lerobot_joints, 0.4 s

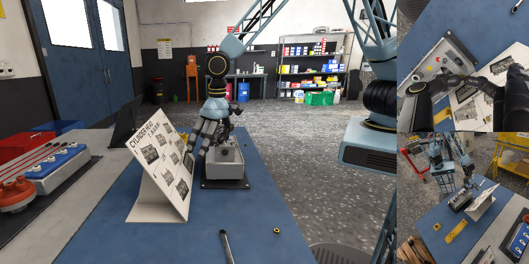R joints -42 26 -6 112 4 42 -46, 538 360 173, 0 0 -100, 17 99 0, 6, tips 0 -16 158, 30 108 170, 0 13 160, -30 106 171. Torso joints 549. Base. Camera 149 944 465, 60 -73 -33, -78 -62 -3
{"j1.pos": -41.5, "j2.pos": 25.7, "j3.pos": -5.6, "j4.pos": 111.9, "j5.pos": 3.7, "j6.pos": 42.4, "j7.pos": -46.3, "grip.pos": 4, "thumb_x.pos": 0.0, "thumb_y.pos": -16.4, "thumb_z.pos": 158.1, "index_x.pos": 30.3, "index_y.pos": 108.4, "index_z.pos": 169.9, "middle_x.pos": 0.0, "middle_y.pos": 12.6, "middle_z.pos": 160.2, "ring_x.pos": -30.3, "ring_y.pos": 105.7, "ring_z.pos": 170.5, "t1.pos": 548.6, "forward.pos": 0.0, "left.pos": 0.0, "turn_left.pos": 0.0}

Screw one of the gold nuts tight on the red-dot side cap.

{"j1.pos": -50.8, "j2.pos": 26.6, "j3.pos": -17.2, "j4.pos": 112.0, "j5.pos": 11.3, "j6.pos": 42.8, "j7.pos": -7.6, "grip.pos": 0, "thumb_x.pos": 0.0, "thumb_y.pos": -13.0, "thumb_z.pos": 156.2, "index_x.pos": 30.3, "index_y.pos": 113.2, "index_z.pos": 165.7, "middle_x.pos": 0.0, "middle_y.pos": 8.9, "middle_z.pos": 158.4, "ring_x.pos": -30.3, "ring_y.pos": 105.4, "ring_z.pos": 170.8, "t1.pos": 548.7, "forward.pos": 0.0, "left.pos": 0.0, "turn_left.pos": 0.0}
